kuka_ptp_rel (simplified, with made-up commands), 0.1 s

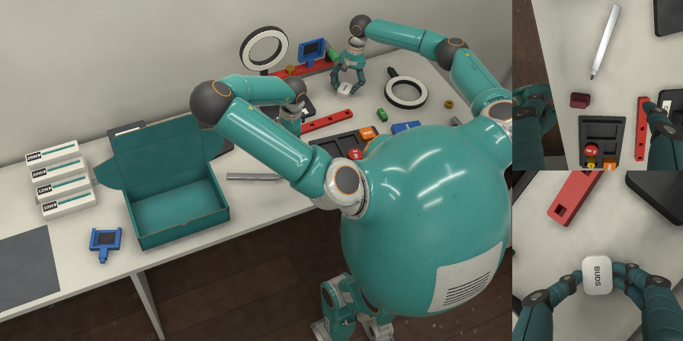R joints 87 38 -71 57 94 -83 -5, 583 -140 29, -11 14 -98, 77 64 0, 39, tips 0 -28 146, 12 27 147, -12 27 147. L joints 132 74 -120 134 -78 59 69, 343 197 136, 1 0 -100, 99 -11 1, 126, tips 0 75 145, 12 -74 147, -12 -74 146. Torso joints 462. Base. Camera -480 643 1307, 54 -23 -81, -39 -92 0

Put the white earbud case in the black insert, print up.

R: GRIP(23.0)
R: SET_thumb({thumb_x 0.0, thumb_y 6.7, thumb_z -2.7})
R: SET_index({index_x 0.0, index_y -3.9, index_z -1.8})
R: SET_middle({middle_x 0.0, middle_y -4.9, middle_z -1.8})
